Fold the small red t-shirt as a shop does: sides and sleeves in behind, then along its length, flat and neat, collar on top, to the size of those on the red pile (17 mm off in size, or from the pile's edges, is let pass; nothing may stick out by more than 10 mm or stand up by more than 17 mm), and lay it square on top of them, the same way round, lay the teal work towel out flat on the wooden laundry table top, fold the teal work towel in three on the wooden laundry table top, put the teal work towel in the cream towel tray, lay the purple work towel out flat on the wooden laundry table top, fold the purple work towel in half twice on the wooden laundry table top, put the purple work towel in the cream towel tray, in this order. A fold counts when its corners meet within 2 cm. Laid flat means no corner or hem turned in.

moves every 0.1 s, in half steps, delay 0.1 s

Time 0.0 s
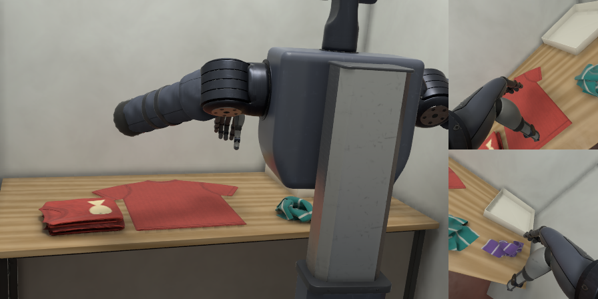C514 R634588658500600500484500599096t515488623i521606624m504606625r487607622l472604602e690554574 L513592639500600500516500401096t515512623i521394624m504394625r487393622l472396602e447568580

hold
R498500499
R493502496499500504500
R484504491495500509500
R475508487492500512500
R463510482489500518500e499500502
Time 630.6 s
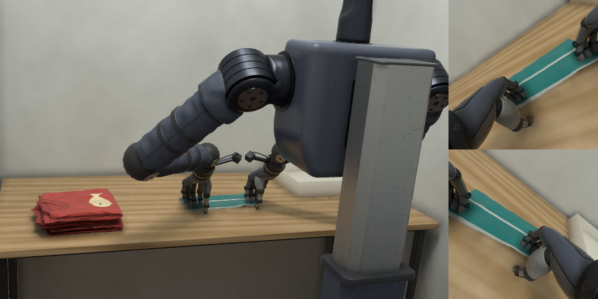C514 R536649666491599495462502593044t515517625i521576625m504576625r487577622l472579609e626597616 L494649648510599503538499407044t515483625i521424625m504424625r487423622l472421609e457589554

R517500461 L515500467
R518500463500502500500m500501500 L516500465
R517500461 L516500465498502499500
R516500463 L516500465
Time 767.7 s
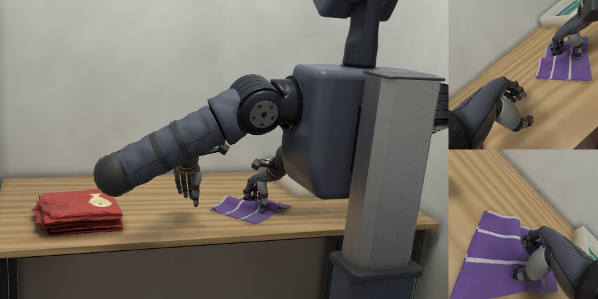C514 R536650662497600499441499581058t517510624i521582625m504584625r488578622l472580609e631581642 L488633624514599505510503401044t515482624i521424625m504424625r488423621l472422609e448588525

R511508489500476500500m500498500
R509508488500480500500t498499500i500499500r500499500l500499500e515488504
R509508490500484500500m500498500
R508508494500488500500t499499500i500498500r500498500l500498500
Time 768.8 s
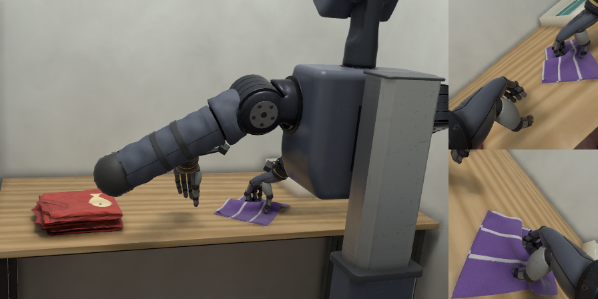C514 R538650659497600498428499569051t516513624i521579625m504581625r488574622l472576609e635578643 L488633624514599505510503401044t515482624i521424625m504424625r488423621l472422609e448588525

Rl501499500
Rt499500500i500499500
Rm501498500
R504502501r500499500
Rt499501500
hold
Ri500499500l500499500
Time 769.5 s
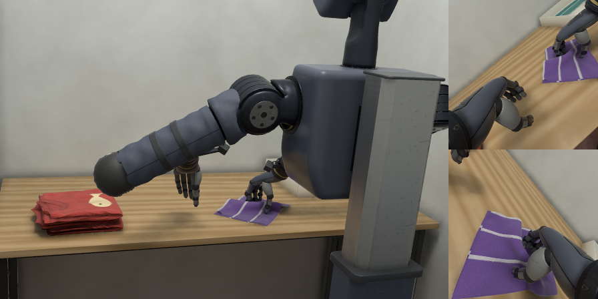C514 R538650659497600498428499569049t515514624i521577625m504579625r488573622l473575609e635577643 L488633624514599505510503401044t515482624i521424625m504424625r488423621l472422609e448588525

R501502498
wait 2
R500500500m500498500r500499500
R500496500
R500486500t500501500
R500476500i500499500l500499500
R503478497500502500500t500497500i500505500m500505500r500511500l500509500
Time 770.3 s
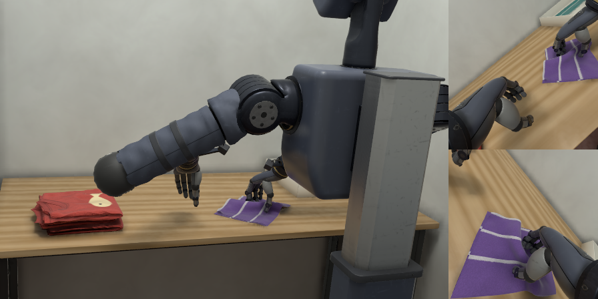C514 R538647659497600498428499569048t515514624i521577625m504577625r488572622l473574609e636576644 L488633624514599505510503401044t515482624i521424625m504424625r488423621l472422609e448588525

R508486494500506500500t500488500i500514500m500513500r500518500l500516500
R514490487500512500500t500485500i500517500m500516500r500517501l500517498
R520488481499518502500r500513500
R525486476499522502500t500495500l500505498
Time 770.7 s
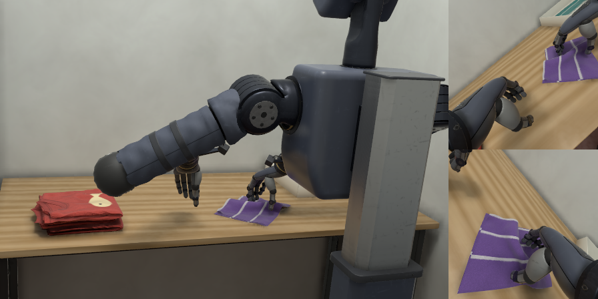C514 R541644657496600498434499575077t515501624i521593625m504593625r488591623l473590609e638577643 L488633624514599505510503401044t515482624i521424625m504424625r488423621l472422609e448588525

R528486474502522501500
R526486474502522501500l499505498
R526486474499522502500e509502496
R525488476499522502500e509502496
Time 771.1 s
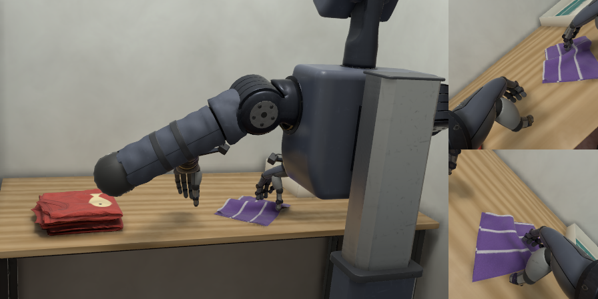C514 R546642652495600500446498584080t515499624i521594625m504594625r488595622l473594608e641579642 L488633624514599505510503401044t515482624i521424625m504424625r488423621l472422609e448588525

R525486476500522500500
R521488477500520500500
R515492483500514500500
R508496492500508500500
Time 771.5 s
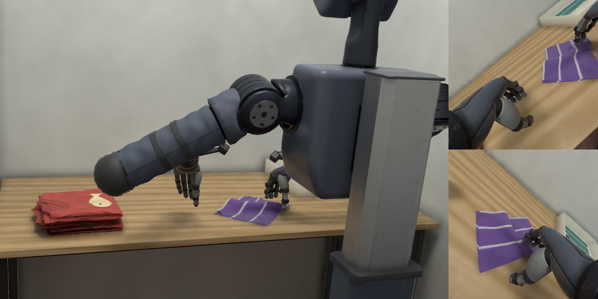C514 R551639647494600501460497591080t515499624i521594625m504594625r488595622l473593608e643580641 L488633624514599505510503401044t515482624i521424625m504424625r488423621l472422609e448588525

hold
hold
Rt500502500i500499500m500499500l499500500
R499500502t500511500i500491500m500491500r500492500l500490501 L503500503500502500500
R500498506t500513500i500488500m500488500r500489500l500487501 L507500506500504500500
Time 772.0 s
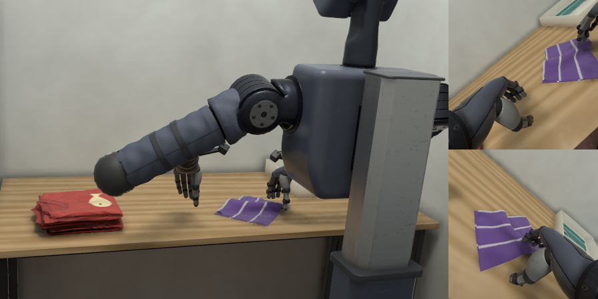C514 R552638646494600501462497592079t515500624i521594625m504594625r488595622l473593608e643581640 L488633624514599505510503401044t515482624i521424625m504424625r488423621l472422609e448588525

R499496512498500499500t500513500i500488500m500488500r500489500l500489500 L512500509499508502500
R497494518496502499500t500501500i500498500m500497500l499500500 L519500515499510502500
R498494524494502498500t501509500i500496500m500498500r500494500l499500500 L525500521499514502500
R497494528495502496500t500501500m500497500r500497500l500499500 L531502525497516503500
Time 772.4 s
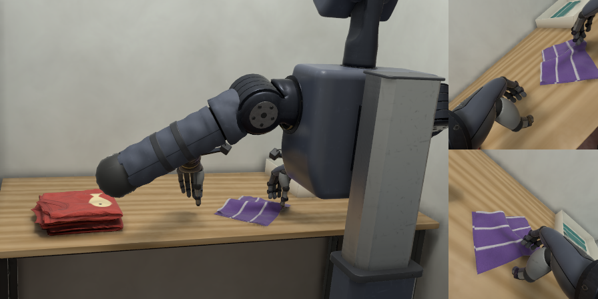C514 R551638649494600499462499593055t515512624i521582625m504582625r488582622l472582609e643579641 L491633626513599503503503400044t515482624i521424625m504424625r488423621l472422609e450591529

R495494532495502496500t500504500i500495500m500495500r500496500 L533502523497518503500
R494496531494502498500t499500500i500499500m500499500 L535502522499520502500
R494496529494504498500t501515498i500493499m500497499 L536504520499520504500
R494498529494504498500t500501500i500498500m499498500e490486508 L536504520499518504500
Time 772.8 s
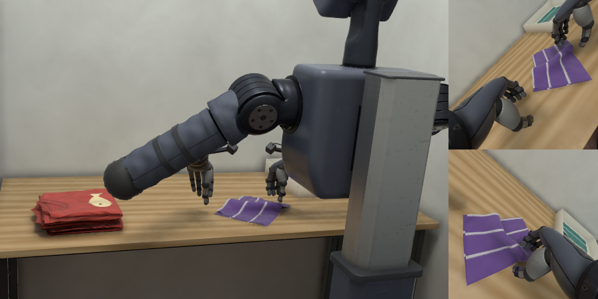C514 R551637655496600495464503593047t515516624i521578625m505578625r488578622l472580609e642578642 L498634631511599501491502400044t515482624i521424625m504424625r488423621l472422609e451594536

R494498531494502498500t501510499i500494500m500496500 L539504517499518504500
R494500531495502496500t499494501i500502501m500499501 L539506515497518503500
R494502531493504496500 L542508512498516501500
R494504531494504498500m500501500 L545508510499514502500
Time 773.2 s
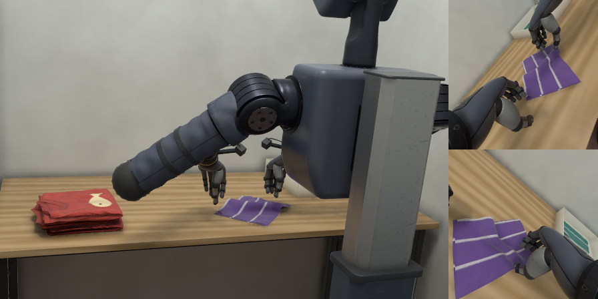C514 R549637662498599490466509594038t515522624i521574626m504576625r488578622l472579609e639575643 L507635635508600497476499403044t515482624i521424625m504424625r488423621l472422609e456598546

R491508533494502498500t500497500 L547512509499514502500
R491512533494502498500 L549514509499514502500
R491516533494502498500 L547518509499514502500
R493518527494502498500 L542520507499514502500
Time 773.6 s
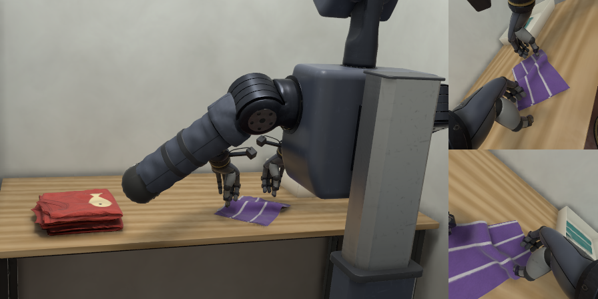C514 R548638669499599486468513594044t515518624i521576626m504576625r488578622l472579609e636575644 L516638636506600496467498406044t515482624i521424625m504424625r488423621l472422609e459601550

R495520517496502499500 L532522503499514504500
R498522508496502499500 L522522502499512504500
R499524504 L512526501499508502500
R499526502 L504528501500504500500
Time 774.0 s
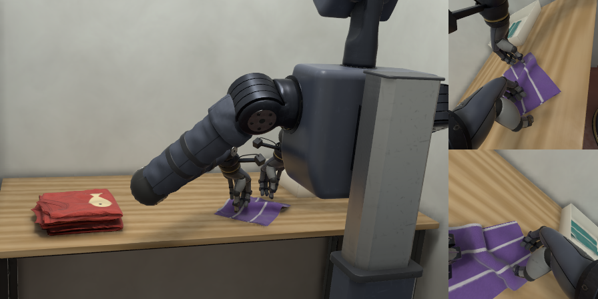C514 R546643673500598481470518594044t515517624i521576626m504576625r488578622l472579609e632577643 L523643638503600494457496410044t515482624i521424625m504424625r488423621l472422609e464603555

R500526500 L501530498
R501522498 L501528498
R501514498e496500501 L500520500
R500508500 L500512500
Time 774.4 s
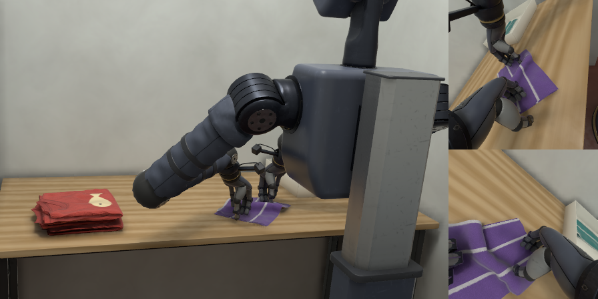C514 R546648673500598481470518594044t515517624i521576626m504576625r488578622l472579609e632579643 L523649638503600494456496410044t515482624i521424625m504424625r488423621l472422609e465605554

R500506500i501500499
hold
Lm500499501
Ri500501500
Rm499502501 Lm499498501
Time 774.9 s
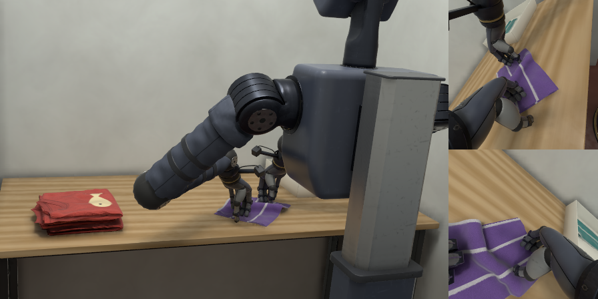C514 R546649673500598482470517594043t515517624i521576625m504575625r488577622l472579609e632579643 L524650638503600495456497410043t515483624i521424625m504425625r488423621l472422609e465605554

L499504496
L498504491
R501504498498496499500 L496504484498496499500m500498501
R499504498498494499500i500501501m500503502 L498504479498494499500
R499504498498492499500 L499504475498492501500
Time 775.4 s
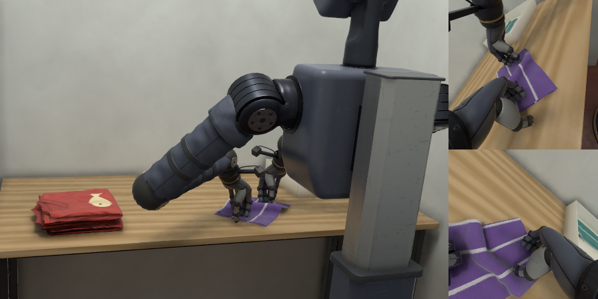C514 R546649673501598482468517593043t515517624i521576625m503575625r488577622l472579609e632579643 L523649636504600495457497410044t515483624i521424625m503422625r488423621l472422609e464605551

R497504497500490500500 L502506471498490501500m501501501e495500480
R497506497500488500500 L506506471498488499500m501501500
R495506496498486499500 L510506472498486499500m501502500
R492504498498482499500m501504501 L516504473498482499500
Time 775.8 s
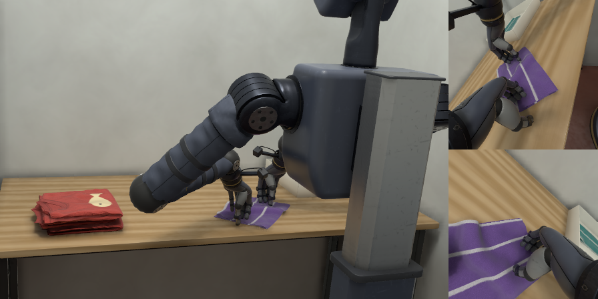C514 R546648673502598483462517591043t515517624i521577626m504575625r488577622l472579609e632578643 L524649631504600496463497407044t515483624i521424625m504422626r488423621l472422609e464605548

R492506498498480499500 L519504474498480501500
R492506498498478499500 L525504476498480501500
R493504496498478499500 L529504479498478499500m499501501
R491504495498476499500i500500499 L531504484498476499500
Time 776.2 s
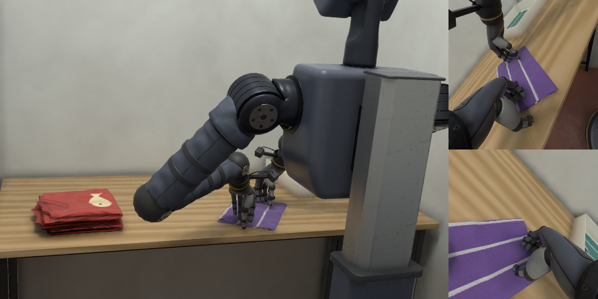C514 R544648672505598483450517585043t515517624i521576626m504575625r488577622l472579609e632577643 L528649626504600496476497403044t515483624i521424625m505424625r488423621l472422609e467610544

R490506497498474501500m500504501 L533504486498476499500
R490506497498474501500 L535504487498476499500m500499500
R492504498498476499500m500505501 L536504491498474501500
R490504497500476500500 L535504493498474501500
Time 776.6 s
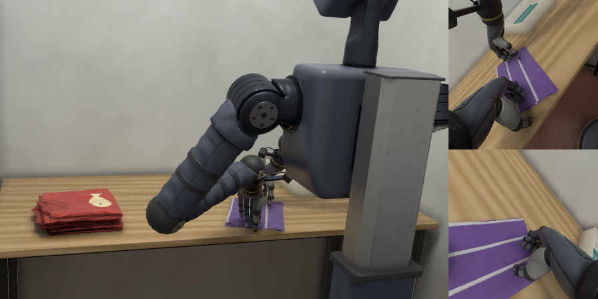C514 R542649672508598484434517573043t515517624i521576625m504575625r488577622l472579609e631577644 L536649622505600497496497400043t515483624i521424625m503425625r488423621l472422609e478617542

R490504497500474500500 L534504497498476499500m501499501
R490504499498476499500 L534504499498476499500
R490504499498476499500 L534504499498476499500
R492504500498478499500m500505502e491492504 L529504500498478499500m500498501
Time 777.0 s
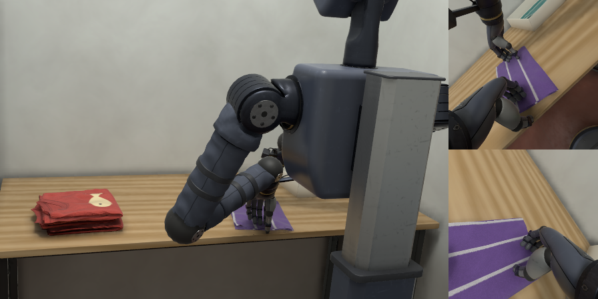C514 R541649672510598485423517562044t515517624i521576625m504576625r488577622l472579609e630576644 L542649622506600498512497401043t515483624i521424625m504424625r488423621l472422609e487621543

R494504500500480500500 L526504503498482499500
R494504500500484500500 L522504504498486499500
R494504498498488499500 L516504502500488500500
R496504499498492499500 L510504501500492500500
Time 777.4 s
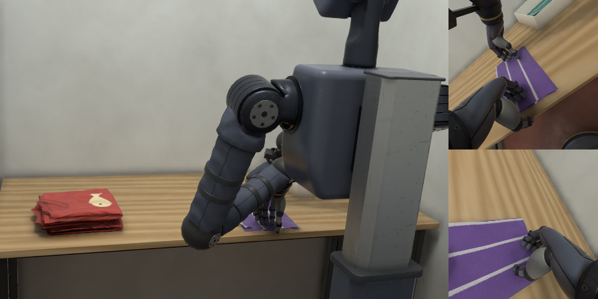C514 R539648672512598487415517550044t515517624i521576625m504576625r488577622l472579609e628575645 L548649623506600498527497404044t515483624i521424625m504424625r488423621l472422609e497625545

L506504502498494499500
R498506499498498499500 L504504501
hold
hold
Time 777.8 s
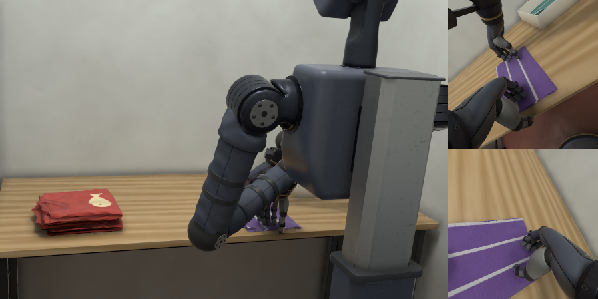C514 R539648672513598487413517547044t515517624i521576625m504576625r488577622l472579609e627575645 L549649623506600499530497405044t515483624i521424625m504423625r488423621l472422609e499625546

hold
R501500498m500506502 L500500500e494498507
R502494499 L500494500e495496509
R502488501 L500488500m501500500
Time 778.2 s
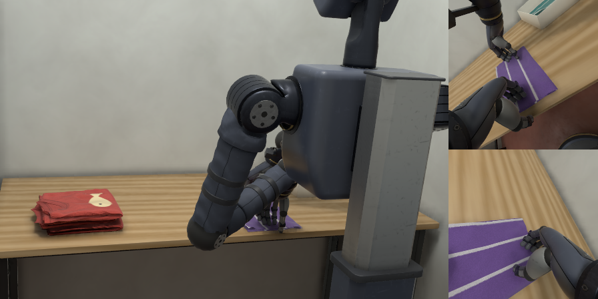C514 R539648672513598487413518547045t515517624i521576625m504579626r488577622l472579609e628575645 L549649623506600498530497405044t515483624i521424625m504423626r488423621l472422609e498625547

R502484501m500503500 L498482499m500501499
R505484495499502502500m500499499 L494482498500502500500
R515488490501506502500m500496498 L486486496500506500500
R530488479501510504500m500496499 L477488492502510499500
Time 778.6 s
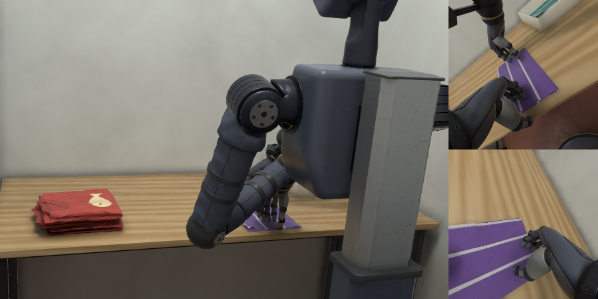C514 R540645671512598487414517549045t515517624i521576625m504580626r488577622l472579609e631573645 L548646622506600498528496404044t515483624i521424625m504424625r488423621l472422609e497625547

R543484470500514506500m500497499 L470486490503514497500
R552482462500518506500 L464488488503516497500
R554484454500522506500m500499500 L464490488503514497500
R549488451500522508500 L464496488501514496500
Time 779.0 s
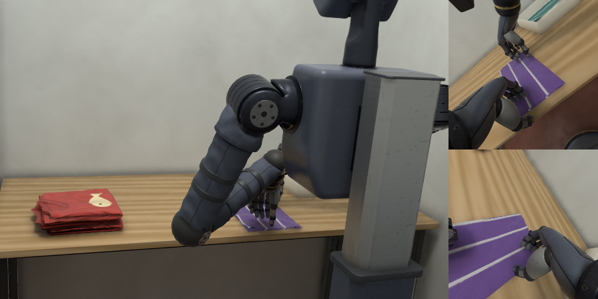C514 R550641663505599487421512560044t515517624i521576625m504577625r488577622l472579609e645573643 L541643620509600500518498402044t515483624i521424625m504424625r488423621l472422609e487622542

R543492447502520509500e562506479 L464500488499516498500
R537496446502520507500 L464502488499516498500
R532498442501518504500 L466504489499514498500
R526502441499516502500 L474506491498512499500
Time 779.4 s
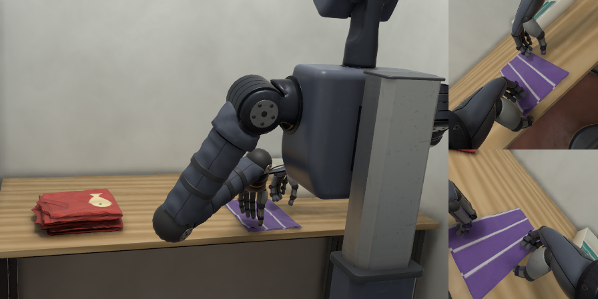C514 R559640651498599488430507571044t515517624i521576625m504576625r488577622l472579609e657576638 L533643618510599498506497400044t515483624i521424625m504424625r488423621l472422609e476617537

R525504438501516502500 L481504495498508499500
R526508436501516502500
R526510436502514501500e518522480
R524512440500514500500e511520482 L500500500
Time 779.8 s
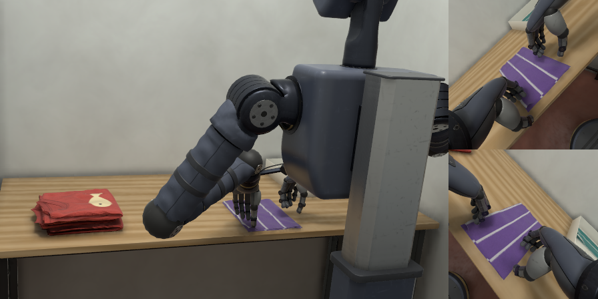C514 R563641639495599490438505578044t515517624i521576625m504576625r488577622l472579609e661580634 L531644617511599496502496400044t515483624i521424625m504424625r488423621l472422609e473615536

R521514446500512500500e509522482
R513512460500508500500
R507510475500504500500 L500502500
R504516486500502500500 L500512500
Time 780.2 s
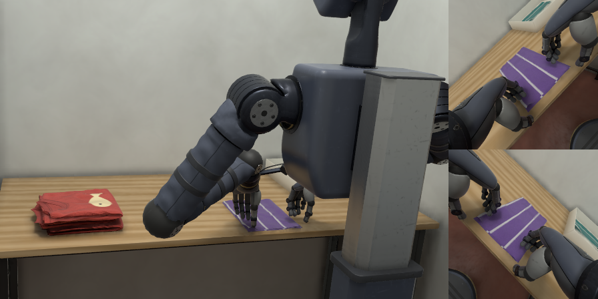C514 R567644629493599491444504583044t515517624i521576625m504576625r488577622l472579609e663585630 L531644617511599496503496400044t515483624i521424625m504424625r488423621l472422609e473615536

R501522496 L500522500
R500522500 L501524498
R500520500 L501520498
R500514500 L500514500
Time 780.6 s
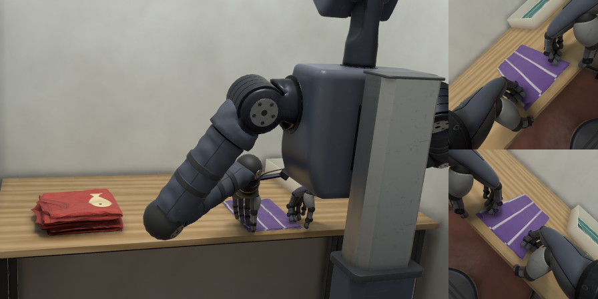C514 R567648628493599491444504583044t515517624i521576625m504576625r488577622l472579609e663587629 L531648617511599496503496400044t515483624i521424625m504424625r488423621l472422609e474615535

R500510500 L500510500
R500506500 L500506500
Lm500499501
R500504500
hold
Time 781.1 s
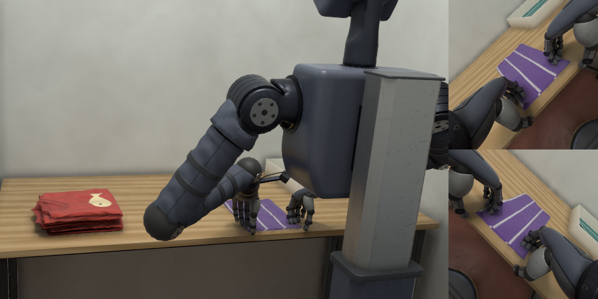C514 R567649628493599491444504583043t515517624i521576625m504576625r488577622l472579609e663588628 L531649617510599497503497400043t515483624i521424625m504425625r488423621l472422609e474615534

hold
R503504497502500501500m500501501 L501506496502500501500m500498501
R504506493505500504500m500502501 L502506492506500500500
R505508491509500506500 L503508490511500499500
R505508489511500507500 L503510488513500499500
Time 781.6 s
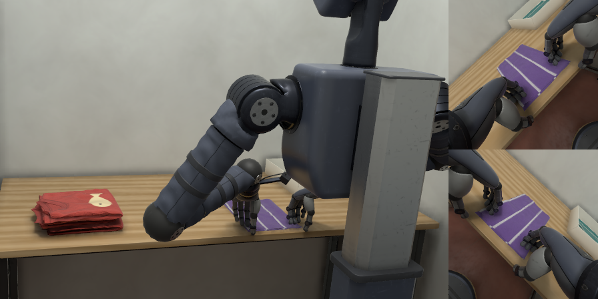C514 R567650628491599494444500583044t515517624i521576625m504577625r488577622l472579609e664589626 L531650616510599501503501400044t515483624i521424625m504423625r488423621l472422609e474615530

R506510485516502511500 L504510485518498501500m500499501e498498460
R506512485519504513500e513522475 L504512485523496500500
R506512487521504514500m500499501 L504514486525496500500m500501501
R505512491521504514500m500497501 L503514490525498500500m500502501
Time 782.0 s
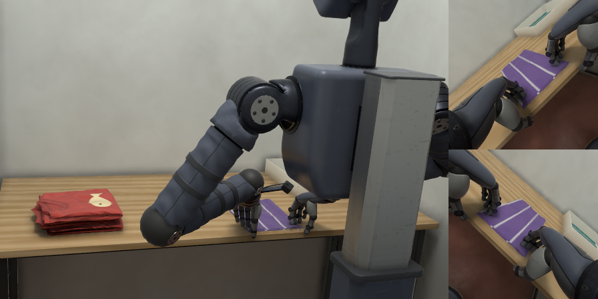C514 R568651626482598508447484583045t515517624i521576625m504579626r488577622l472579609e667593621 L532651615510598517504517401045t515483624i521424625m504421626r488423621l472422609e474615521

R502512492519502513500m500497500 L502512492522498502500m500503501
R502510494516502511500m500496500 L502512494518498501500m500504500
R501508496m500496499 L503510497m500505500
R501506498502500501500m500495499 L502508499502500499500m500506499
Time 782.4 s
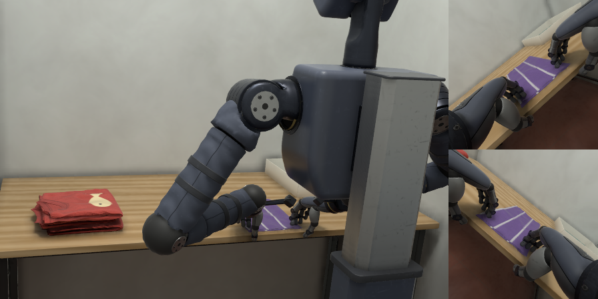C514 R568652625475594521450469581045t515517624i521576625m504579626r488577622l472579609e669597617 L532652614508594532505531405046t515483624i521424625m504420627r488423621l472422609e477615514

L500506500
Lm501506499
Rt500503500i500498501m500494500r500496500l500496500 Lt500496500i500502500m501504499r500503500l500504500
R502504499501500502500t500512500i500489501m500487500r500488500l500488500 L501506496502498501500t500488500i500511500m500502499r500512500l500512500
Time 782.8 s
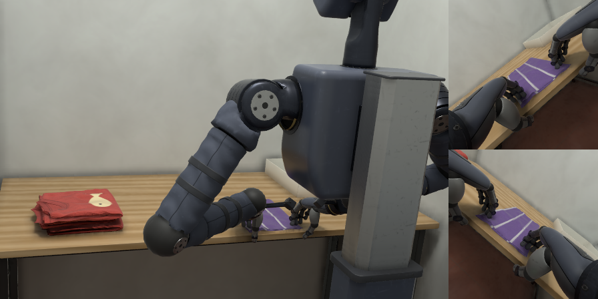C514 R568652625474594522450467580044t515518624i521576625m504577625r488577622l472579609e669597616 L532652614509594534505533406044t515482624i521424625m504422626r488424621l472423609e477615513

R501506496507500504500i500489500m500499500r500487500l500488500 L501506496508498500500t500488500m500501500r500512500l500512500
R502508492509502505500t500504500i500494500m500498499r500494499l500495500 L504506495510498501500t500493500r500507500l501501500
R503508490509502505500t501505499i500497499m500494499r500496499l500496500 L504506493510498501500t500495499i500502500m500505500r500501500l501499500
R502506492511502507500t501510497i500495498m500491499 L504506493512498501500t501488497i500505499m500507499r500501500l501500500
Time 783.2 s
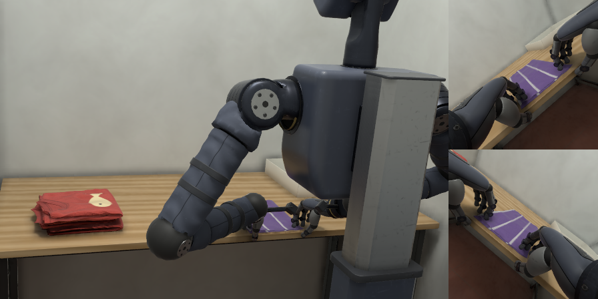C514 R568652624471592528452461578029t515526625i521568626m504574625r488565622l472568609e669598615 L533652613508591540506539408032t515474625i521431626m504423626r488434622l472431609e479615509

R503506490512502508500t501515495i500491497m500491498 L504506493514498502500t502483495i499509498m500509499l500503500
R503506488514504508500t501512497i500494499m500493499r500498500l501498500e498514485 L505504491518498501500t501486496m500507499r500502500
R503506490516504511500t500502500i500499501m500496500e495514486 L504504493520496501500t500494498i500504499m500504499r500502500l500502500
R502506492518502511500t500498501i500501501r500498500l500498500 L504506495522496502500t500499500i500501500m500501500r500502500l500502500e540500461
